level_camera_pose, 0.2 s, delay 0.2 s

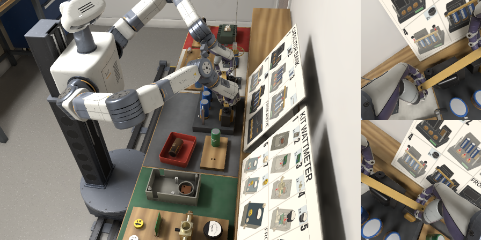R 128 847 970, 0 99 17, 100 0 -5, 15, tips 15 30 124, 24 60 126, 6 60 125, -10 40 62, -21 40 56. L 136 847 1159, 0 100 -5, -100 0 5, 16, tips 15 -29 124, 24 -60 125, 6 -60 125, -10 -40 63, -21 -39 57. Base. Camera 986, -5 69 72, 100 7 0
R532712493500599517600500495015t500500500i500500500m500500500r500500500l500500500 L534712540500600495400500505016t500500500i500500500m500500500r500500500l500500500 B500500500

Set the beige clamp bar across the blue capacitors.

R532711492500599517600500495000t501512497i498492498m500494497r500501496l500500497 L534711540500600495400500505001t501492498i499505499m500505498r500500495l500500496
